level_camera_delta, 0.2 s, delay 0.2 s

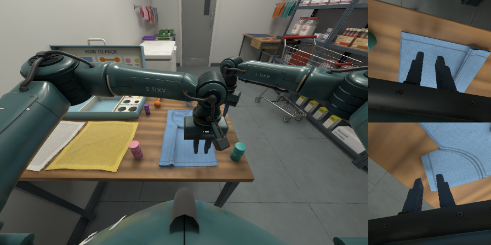R 165 349 442, 1 100 -1, -85 1 52, 24. L 55 329 237, -1 100 0, -100 -1 0, 22. Base. Head 0 42. Camera 408, 0 67 74, 100 0 0

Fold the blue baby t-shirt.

R498509507501502500500 L537507497500500500500
